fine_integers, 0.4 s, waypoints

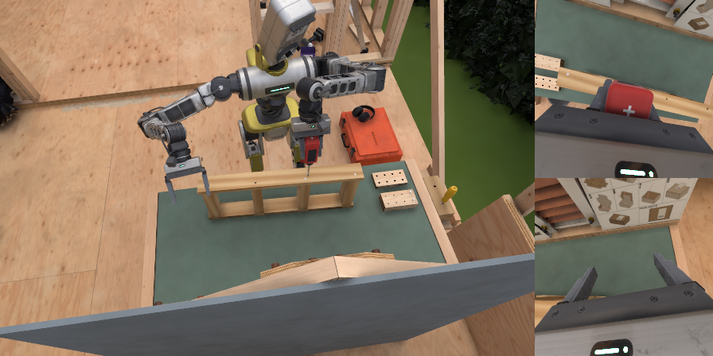R 483 -400 341, 72 0 -69, 0 -100 0, 100. L 482 2 430, 39 -5 -92, -12 -99 0, 42. Base. Camera 1069 -249 1317, -51 9 -85, 24 97 -4
48280,-39959,34133,-28910,-44,-12286,9977,48213,186,42968,30499,-1889,6284,4176,0,0,0

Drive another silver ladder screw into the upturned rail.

48351,-39908,34028,-28908,-76,-12264,9977,59991,10535,42982,30115,-1889,7631,2030,-9,-3,-2
